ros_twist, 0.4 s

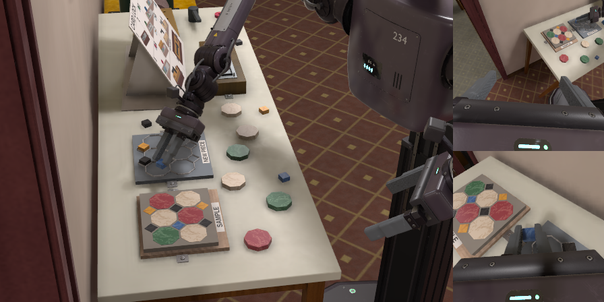R 501 -341 921, 73 28 -62, 36 -93 0, 21. L 496 370 1249, 37 -64 -68, -86 -51 1, 110. Base. Camera 1148 917 1920, -45 -68 -57, -83 55 0

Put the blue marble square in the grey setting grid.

right_twist: {linear: {x: -0.111, y: -0.121, z: -0.032}, angular: {x: 0.00, y: 0.01, z: -0.04}}
right_gripper: {position: 0.000}
left_twist: {linear: {x: 0.000, y: 0.000, z: 0.000}, angular: {x: 0.00, y: 0.00, z: 0.00}}
left_gripper: {position: 0.110}
cmd_vel: {linear: {x: 0.000, y: 0.000}, angular: {z: 0.000}}
